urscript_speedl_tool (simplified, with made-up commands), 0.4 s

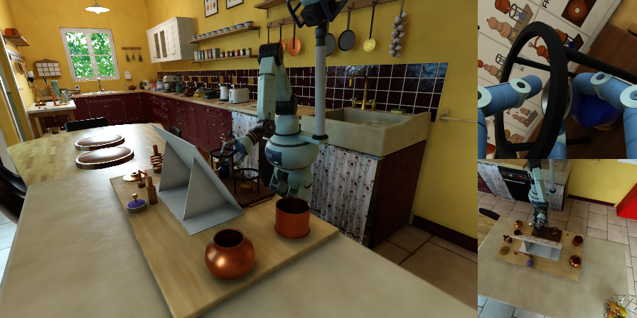R -79 370 1008, -75 41 -51, 35 91 21, 34, tips 0 -25 146, 23 12 146, -21 12 146. Base. Camera 477, -1 34 94, 100 4 0

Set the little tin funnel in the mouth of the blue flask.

speedl(in_tool([0.000, 0.008, 0.000, 0.00, 0.00, 0.00]), a=5)
rq_move(199)
set_thumb([0.000, 0.000, 0.000])
set_index([0.000, 0.000, 0.000])
set_middle([0.000, 0.000, 0.000])
set_base([0.000, 0.000, 0.000])
